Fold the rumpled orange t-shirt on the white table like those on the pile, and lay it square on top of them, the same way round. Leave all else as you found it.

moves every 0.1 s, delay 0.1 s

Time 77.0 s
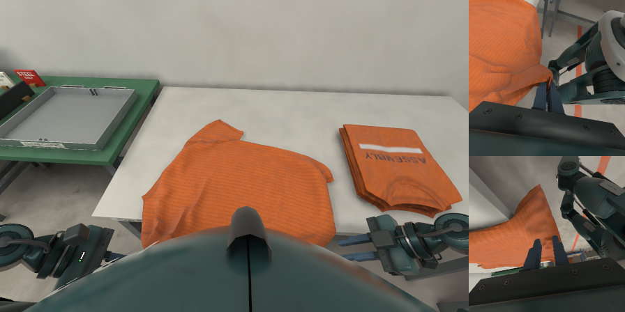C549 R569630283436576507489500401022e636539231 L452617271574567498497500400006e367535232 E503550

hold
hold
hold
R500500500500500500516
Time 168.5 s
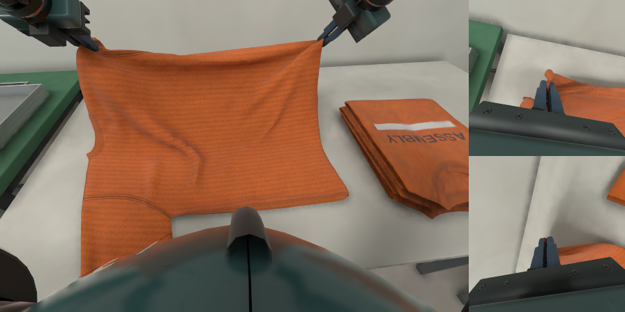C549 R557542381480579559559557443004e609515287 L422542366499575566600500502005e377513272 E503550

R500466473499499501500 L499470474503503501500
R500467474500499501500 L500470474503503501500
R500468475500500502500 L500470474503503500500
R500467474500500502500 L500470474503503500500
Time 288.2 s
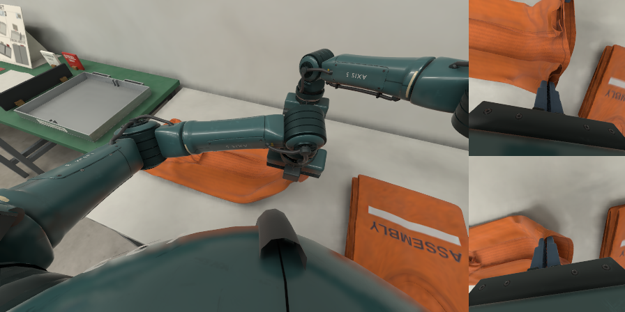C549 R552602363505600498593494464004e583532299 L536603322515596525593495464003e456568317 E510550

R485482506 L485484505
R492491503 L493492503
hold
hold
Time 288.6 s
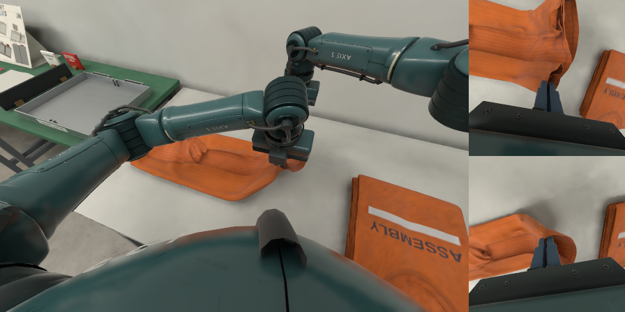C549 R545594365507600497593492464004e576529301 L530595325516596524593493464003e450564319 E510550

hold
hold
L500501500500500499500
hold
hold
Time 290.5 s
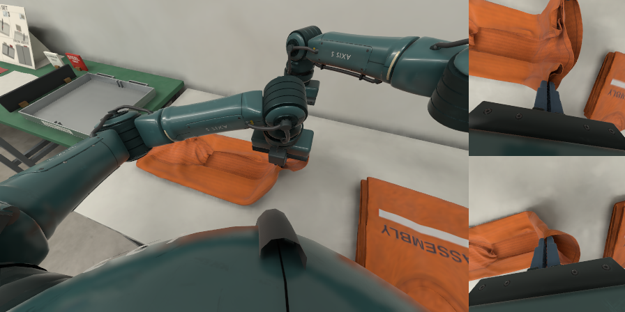C549 R545594365507600497593493464004e576529301 L530595325517596524593493464003e449565319 E510550

B505529500
B506531500
B506534500
B506536500
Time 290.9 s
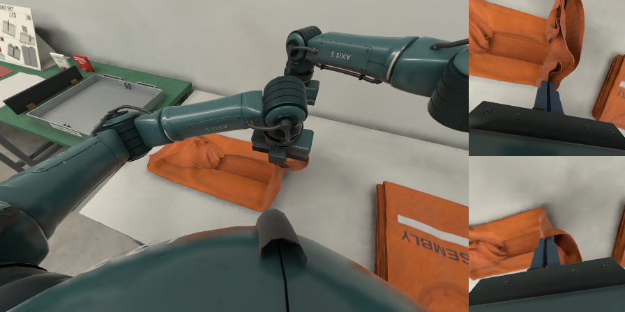C549 R545594365507600497593493464004e575529301 L530595325517596524593493464003e449565319 E510550

B507538501
B507538501
B507539500
B507540500
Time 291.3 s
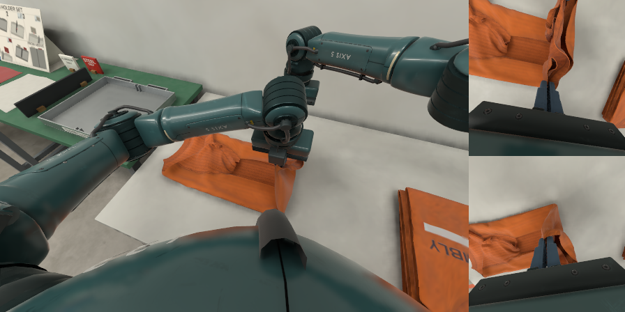C549 R545594365507600497593493464004e576529301 L530595325517596524593493464003e450565319 E510550

B507540500
B507539500
B507539500
B507538500
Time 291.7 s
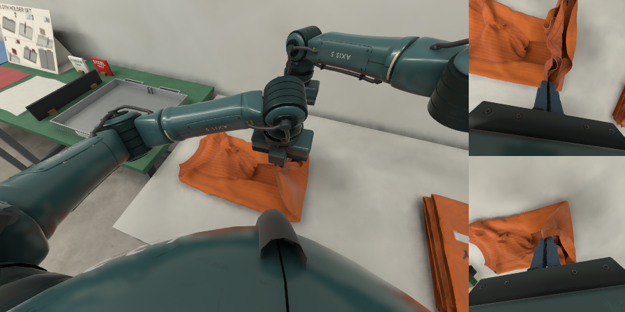C549 R545594365507600497593493464004e576529301 L530595325517596524593493464003e450565319 E510550

B507537500
B507535500
B506533500
B506530500
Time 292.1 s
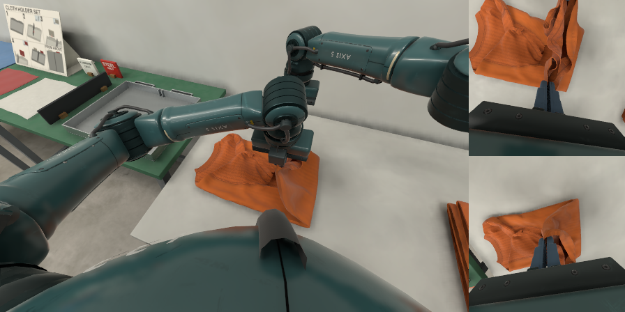C549 R545594365507600497593493464004e576529301 L530595325517596524593493464003e449565319 E510550

B505528501
B505525501
B504523500
B503519500
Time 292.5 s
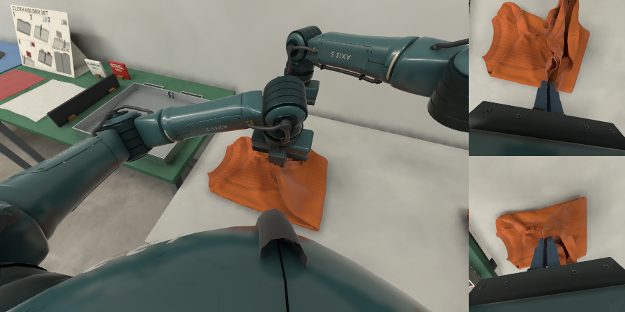C549 R545594365507600497593493464004e574529301 L530595325517596524593493464003e448565319 E510550

B503516500
B502512500
B502509500
hold
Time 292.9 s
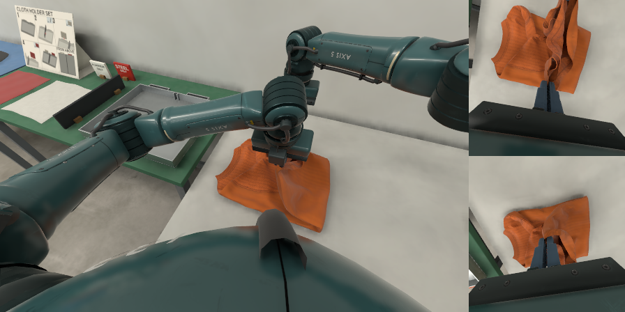C549 R545594365507600497593493464004e576529301 L530595325517596524593493464003e450565319 E510550

hold
hold
hold
hold
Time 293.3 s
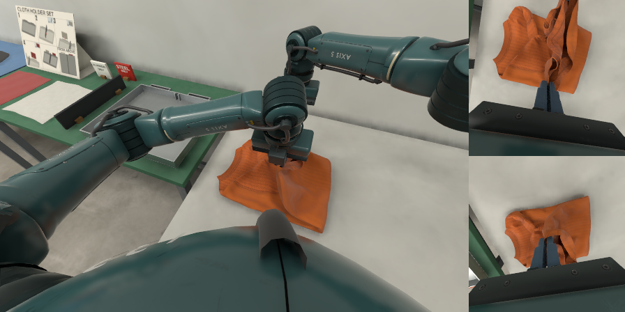C549 R545594365507600497593493464004e575529301 L530595325517596524593493464003e449565319 E510550

hold
hold
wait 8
L499500500
R498502502501500500500 L496502499
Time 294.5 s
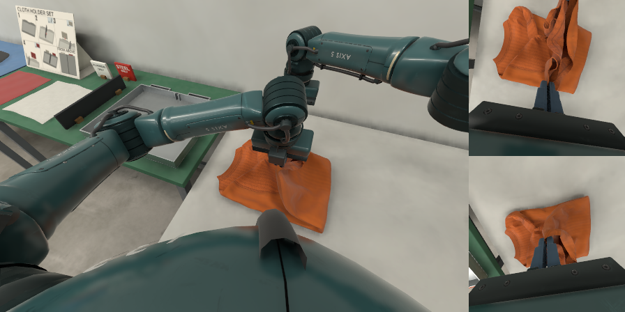C549 R545594365507600497593493464004e576529301 L530595325517596524593493464003e449565319 E510550

R495504505503500499500 L492504497
R492506508504500498500 L488506496
R491508510505500498500 L484507496
R491509512505500498500 L483508495
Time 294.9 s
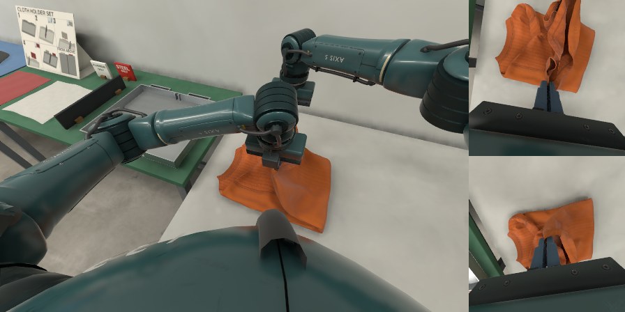C549 R542596368508600501593493463004e574530301 L526597324517596524593493464003e446566319 E510550

R491508511505499498500 L484508495
R492506509504499499500 L487507496
R495504506503500499500 L491505497
R498502503 L495503498
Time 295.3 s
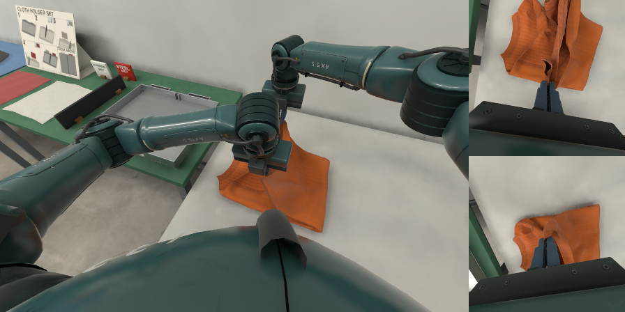C549 R539598372510599507593493464004e569532302 L520599322517596524593493464003e440568317 E510550

R499501501501500500500
L500500500501500500500
hold
hold
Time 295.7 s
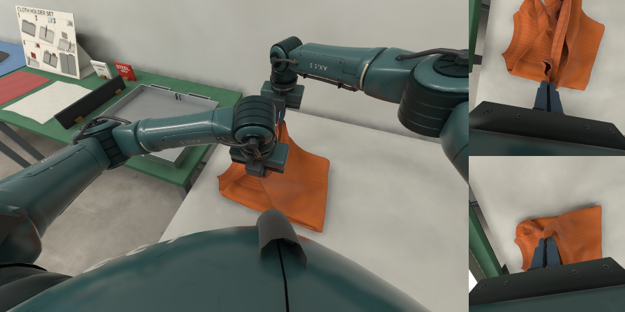C549 R539599373511599509593493463004e568533303 L519600322517595524593493464003e438568317 E510550

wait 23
R502500500 L501500500 B500500501
R504500499500501500500 L503500500500501500500 B500500503
R506500499 L504500499 B500500505
R508500499500501500500 L506500499500502500500 B499501507
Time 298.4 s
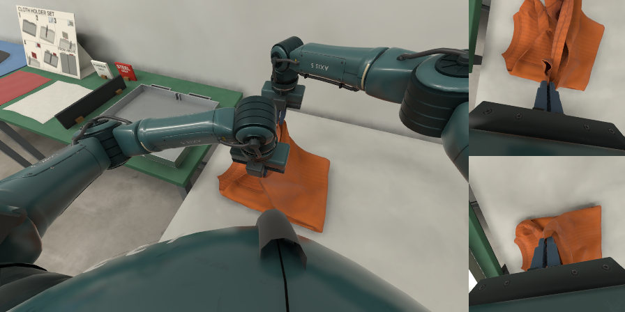C549 R539599373511599509593493463004e569532303 L519600322517595525593493464003e439568317 E510550

R511500498500502500500 L507500499 B499501509
R513499497500503500500 L508499499500502500500 B499501511
R515499497500503500500 L510500499500503500500 B499501513
R517500497500503500500 L512500498500503500500 B499501515
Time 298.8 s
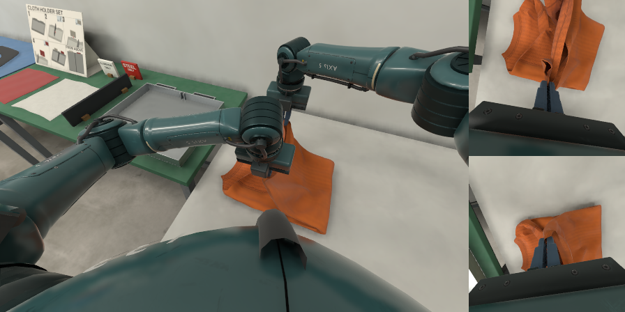C549 R544599372511599509592493460004e573532302 L522600321517595525592493461003e441568317 E510550

R518500496500503499500 L512500498500503499500 B499501516
R519500495500503499500 L513500498500503499500 B499501518
R521500494500504500500 L515500497500504500500 B499501519
R522500494500504500500 L515499497500504500500 B498501521
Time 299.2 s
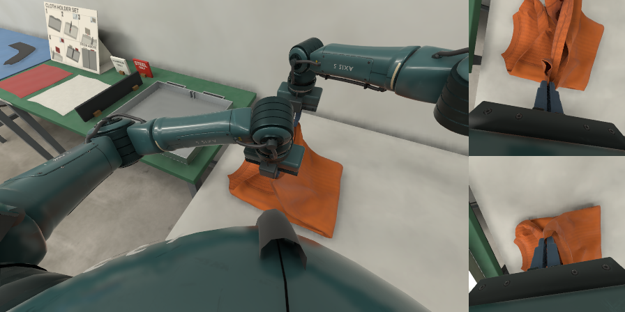C549 R551599370512599508590493456004e579530300 L528600321519595524590493457003e446568318 E510550

R524500493500504500500 L516499497500505500500 B498501522
R524499492500504500500 L517500496500505500500 B498501522
R525499492500505500500 L517500495500505500500 B498502523
R526500491499505500500 L518500495500505500500 B498502524
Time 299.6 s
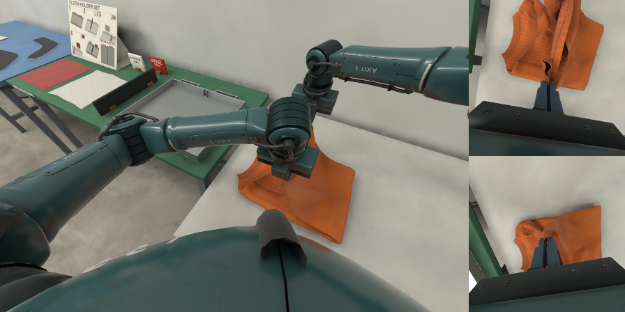C549 R561599367512599508587493451004e588529297 L535600319520595522587493451003e452567318 E510550

R525500490499505500500 L517500495500504499500 B499501524
R525499490500505500500 L518500495500504499500 B499501524
R526500490500505500500 L519500494500505500500 B498502524
R526500489500505500500 L518500494500505500500 B498502525
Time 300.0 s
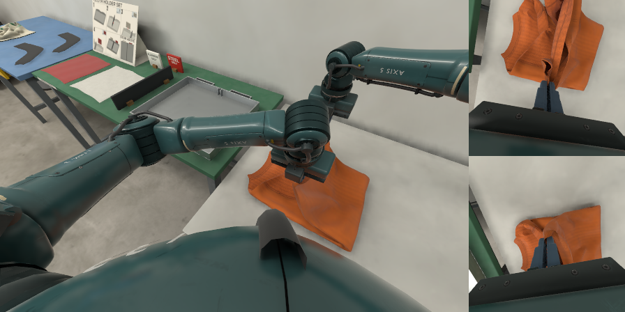C549 R572599362512599506583493444004e596528293 L542600317522595521583493445003e458566317 E510550

R524499488500505499500 L516499493500505500500 B498501524
R525500488500505499500e517494487 L517499493500505500500 B498501524
R525500488500504500500e516495488 L517500493500505500500 B498502524
R522500488500504500500e515496488 L516500493500504500500 B498502523
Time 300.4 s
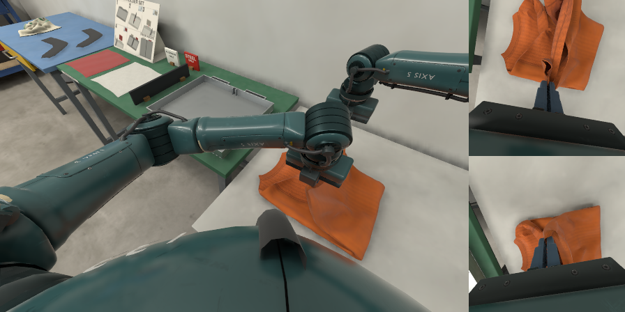C549 R581599358513599506579493439004e603526288 L549600315523595519579493440003e464565316 E510550

R521500489500504500500 L515500493500504499500 B499501522
R521499489500504500500 L514500493500504500500 B499501521
R520500489499504500500 L513500494500504500500 B499501519
R517500489499504500500 L512500494500504500500 B498501518
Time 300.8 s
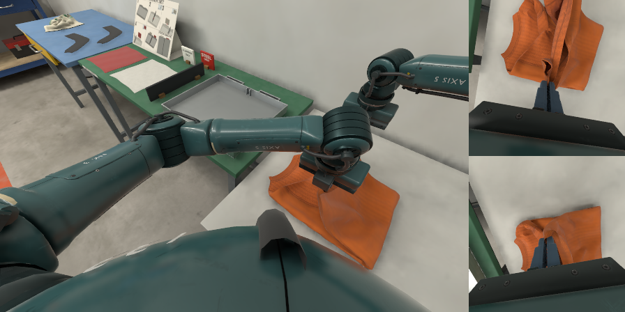C549 R591599353513599505575494434004e610525283 L555600312525595518575493435003e470564315 E510550

R515500490500503500500 L511500494500503500500 B498501516
R515500491500503499500 L510500494500503500500 B499501515
R513500492500503499500 L509499496500503500500 B499501513
R510500493500502500500 L508500497 B499501512
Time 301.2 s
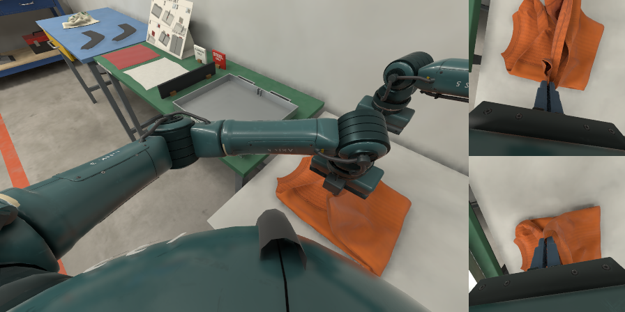C549 R599599348513599504571493430004e615525278 L561600309525595517571494430003e475563314 E510550

R509499494500502500500 L506500496500502499500 B499501510
R507499495 L505500497 B500501508
R505500497500501500500 L503500498500501500500 B500500505
R503500498 L502500499 B500500503
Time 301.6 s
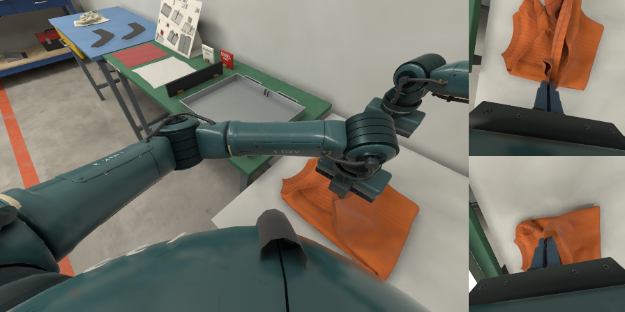C549 R602599345514599504569493428004e617525275 L563600307526595516569493428003e477563313 E510550

hold
hold
hold
hold
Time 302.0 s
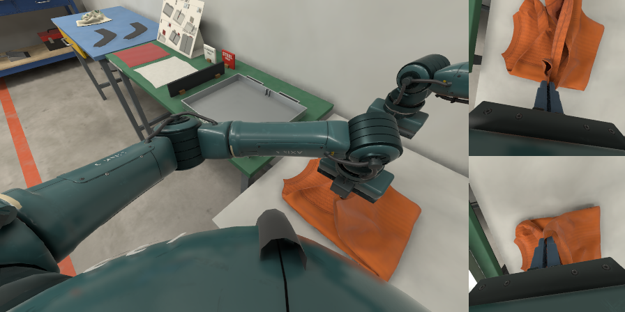C549 R603599345514599504569493428004e618525274 L564600307526595516569493428003e478563312 E510550

hold
R499501501 L499501500
R497506504500500499500 L496505503
R495512508500500498500 L493511506499500499500
R492519513499500497500 L489518510498500498500
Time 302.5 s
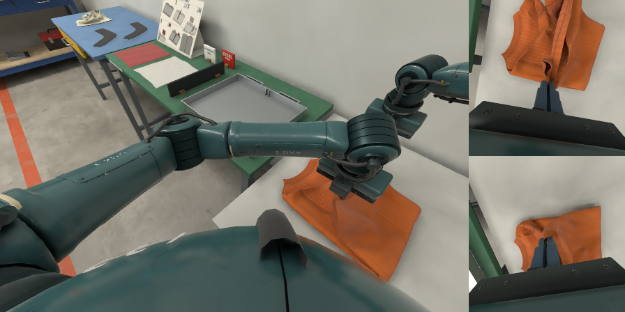C549 R603599345514599504569493428004e617526275 L564601307526595516569493428003e477563313 E510550

R490524516499499496500 L486524512497500498500
R489527516499499495500 L485527512497500497500
R490528514500500496500 L487527511497500497500
R492529512500500496500 L488528510497500497500
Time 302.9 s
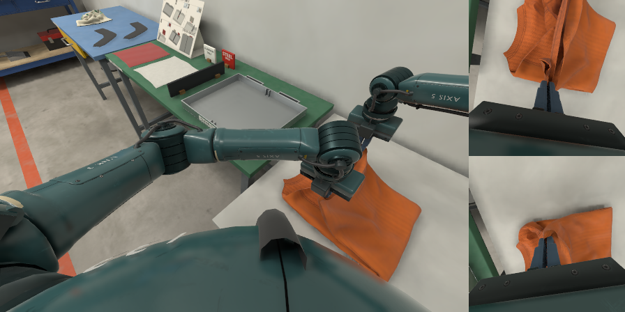C549 R600608351518598502569489428004e610531283 L559609311528595513569489428003e469569313 E510550

R493528511499499495500 L489529509497500498500
R493529510499499495500 L490529508497500497500
R493529509499500496500 L491529508497500497500
R495523506499500497500 L494523506498500498500
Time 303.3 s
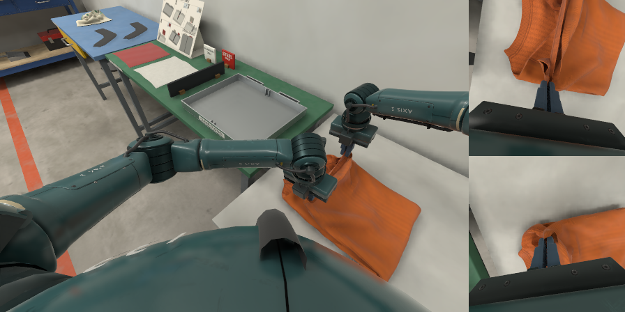C549 R596622357526597501568483429004e601539290 L553623316533594508568483429003e461575312 E510550

R496516504499499498500 L496517503498500498500
R499508502 L498508501499500499500
R500503500500500499500
R500500500
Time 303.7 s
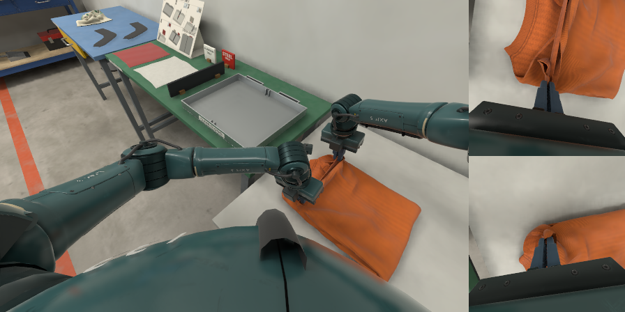C549 R594629359528596499568479429004e595544293 L551630318535593506568479429003e457578311 E510550

hold
L500500500
hold
R500500501 L499501501499500500500
R498502502500500499500 L498503503498500499500
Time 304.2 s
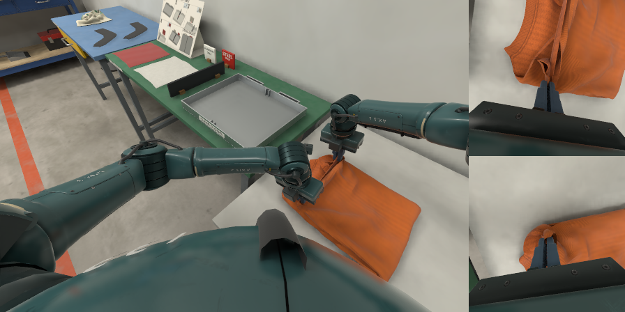C549 R594629359529596499567479429004e595544293 L551630318535594506567479429003e457578311 E510550

R496505504499500498500 L495506505498500498500
R495507506499500497500 L493509507497500497500
R495508506499499497500 L493511508496500496500
R495509506499499497500 L494512507496500496500
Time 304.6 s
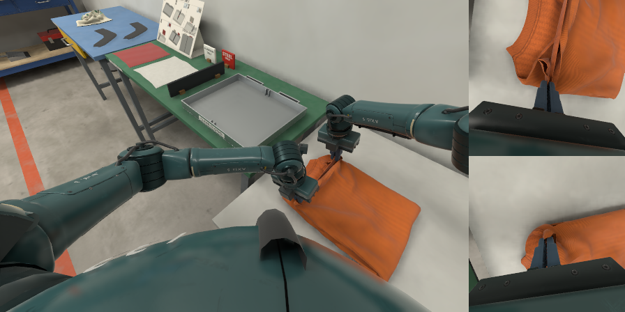C549 R593630360531595499567477429004e591547295 L550632319537593504567476430003e455579311 E510550

R496509504498500498500 L495511505497500497500
R497507502498500498500 L496509503
R498504502499500499514 L497505503499500499515
R498501503 L497502503
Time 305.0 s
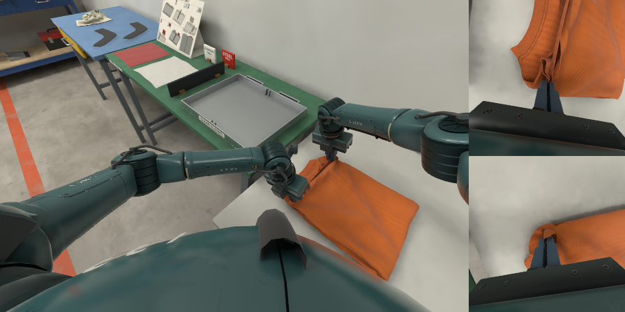C549 R591634362534594496566473430004e584551297 L548637322541591499566470431003e451582309 E510550

R497499504500500500516 L496499505500500500517
R494498505 L495497506
R493497507500500500504 L493495507501500500504
R493497507502500501500 L492494508502500502500
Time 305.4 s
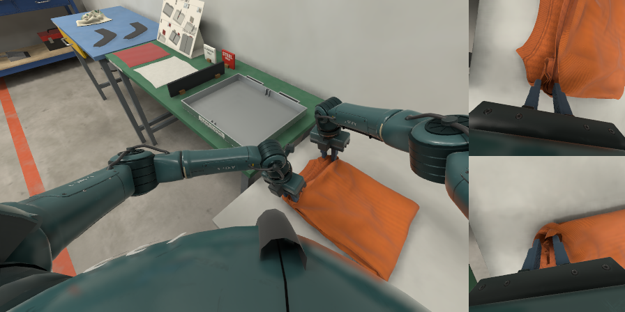C549 R589634364534594496566473430024e581552298 L546637324541591499566469431024e450581310 E510550

R493495507503500503508 L492493508503500504509
R494492506504500504500 L493490507503500505500
R495488504503500505514 L495487504502501507513
R497484502502501505500 L497484502501501508500
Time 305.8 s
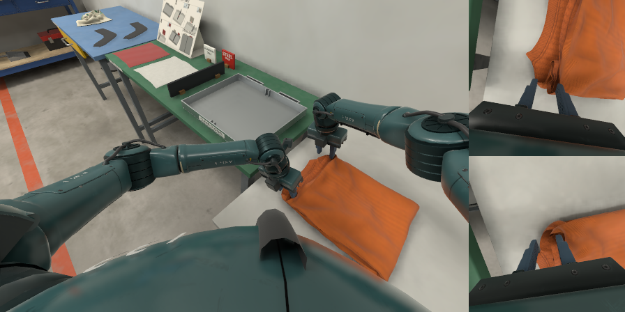C549 R587632367532595499567477430036e581551298 L543635326538592501567474430037e449579312 E510550

R499484500501501504510 L499485500500501507509
R500488498 L500488499500501505500
R500492499500500501500 L500493500499501503500
L500497500
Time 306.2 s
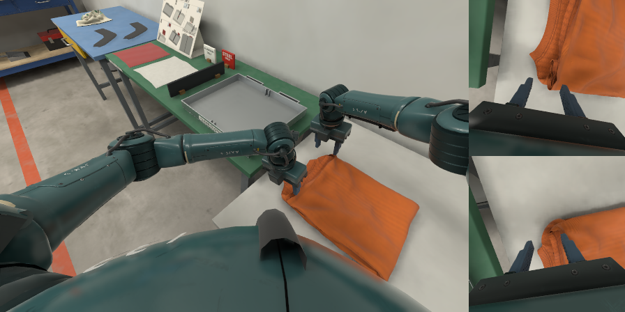C549 R586625367526597501568483429055e586546297 L542628327528596502568482429055e452574314 E510550

L500499500500500501500
hold
hold
hold
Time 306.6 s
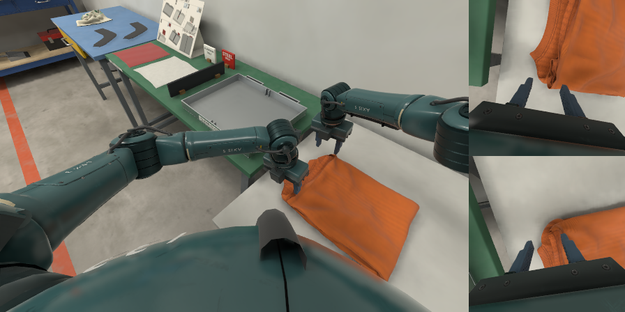C549 R586624367526597501568483428055e586546297 L542627327526596502568483429055e453573315 E510550

R500499500e501499500 Le500503501
Re503501500 Le500507502
Re504504499 L500499500e499509503
Re505506499 Le499510504
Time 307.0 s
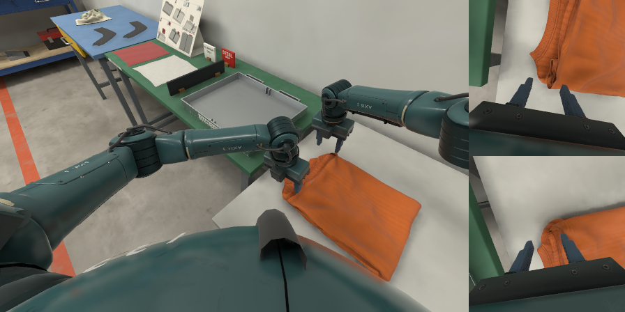C549 R586622367526597501568483429055e587543297 L542624327527596502568483429055e453572315 E510550

Re504506499 Le500510504
Re503506499 L500501500e500510503
R500500500e502506499 Le500507503
R500501500
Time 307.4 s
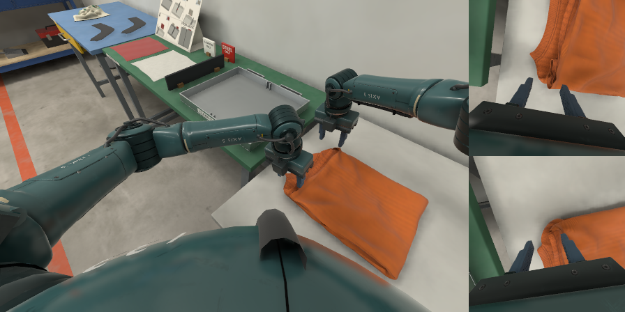C549 R586615367526597501568483429055e589539297 L542618327527596502568483429055e453570316 E510550

hold
hold
R500501500
hold
hold
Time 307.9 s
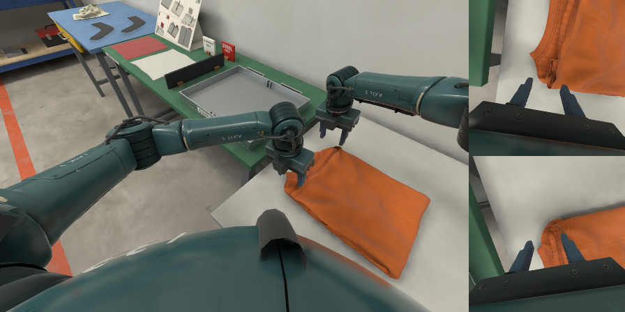C549 R586614367526597501568483428055e589538297 L542616327527596502568483429055e453569317 E510550

R503503498498500500506 L502504498498501502506
R506507497496500500512 L504509497495502504515
R507513496495500499500 L504514496493502505500
R506518496496501499500 L503517496492502506500
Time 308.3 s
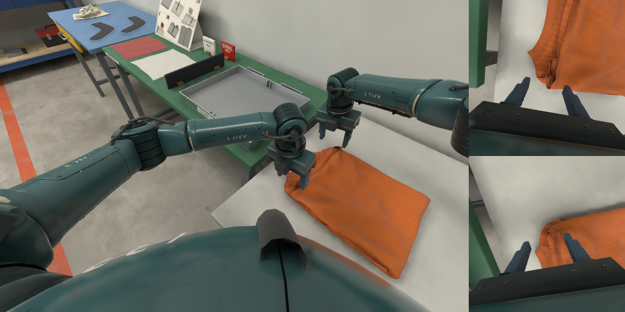C549 R587615366526597499568481429067e589540297 L543618327524597498568482428065e456569316 E510550

R503521497 L502519497495501504500
R501520499499500500500 L501519498
R500515500 L500515500
R499512500 L500511500
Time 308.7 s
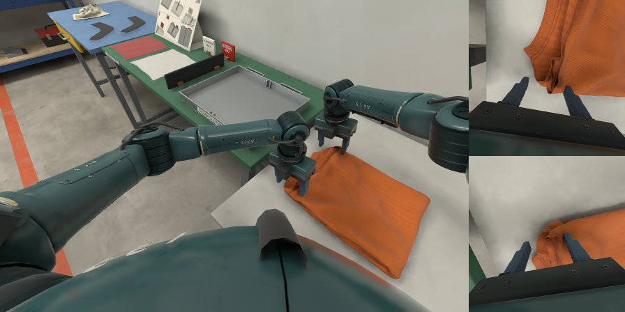C549 R588623365526596495567478429067e585546298 L544626325518598491568481429070e460571315 E510550

R500509500 L500508500
R500508500 L500508500
R500507500 L500507500
R500507500 L501506500
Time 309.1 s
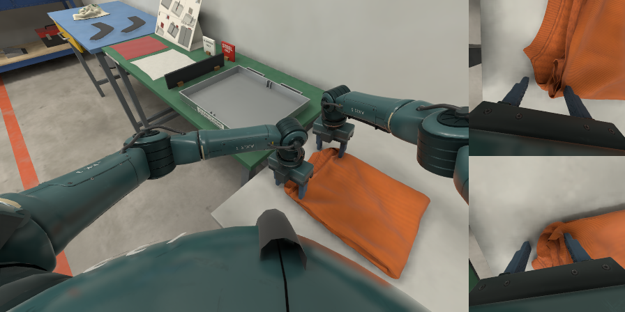C549 R588627365526596494567477430066e583549298 L544630325518598491568481429070e460572314 E510550

L501504500
hold
L500501501
hold
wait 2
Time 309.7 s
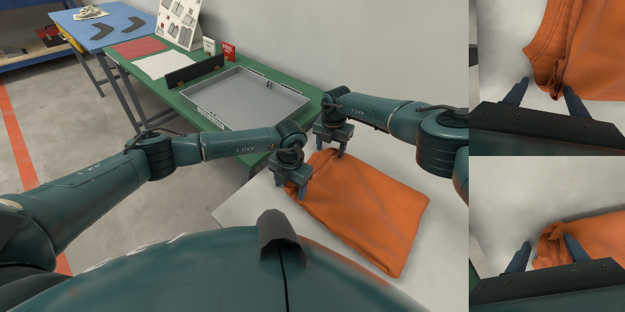C549 R588627366526596495568478430066e583549298 L544631326518598491567481429070e461573314 E510550

R501505499499500498496 L501503500501500502493
R502504498498500497490 L502505499502500503486
R503504497497501497500 L504505497
R504504496497501497482 L504503496499500499491
R505505495496500497500 L505503496498500498500
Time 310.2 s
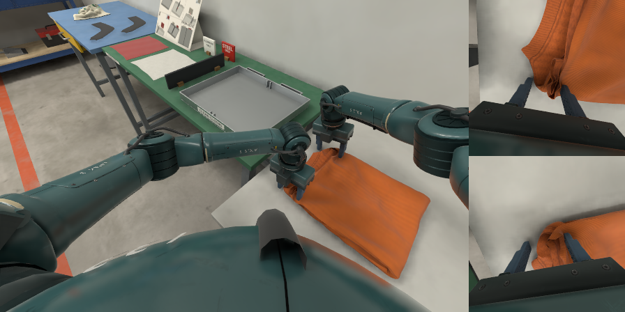C549 R589627365528596494567476430067e581550299 L544632325515599494568485428057e463573313 E510550

R506505494495500496475 L504503496497500498492
R507505493495500495500 L505503496497500497500
R507505493495500495500 L505502496497500497500
R506504495496500496500
